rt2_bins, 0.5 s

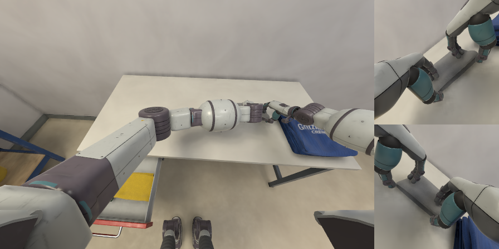R 676 -517 845, 19 4 -98, 96 21 19, 46, tips 21 25 153, 30 91 154, 6 91 155. L 678 -372 845, 18 -6 -98, -94 28 -19, 46, tips 21 -24 153, 30 -91 155, 6 -91 154. Base. Head 0 55. Camera 154 0 1488, 57 0 -82, 0 -100 0

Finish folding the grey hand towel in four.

0 128 128 114 128 130 129 157 128 128 128 128 128 128 128 128 128 128 128 115 128 129 129 156 128 128 128 128 128 128 128 128 128 128 128 128 128 128
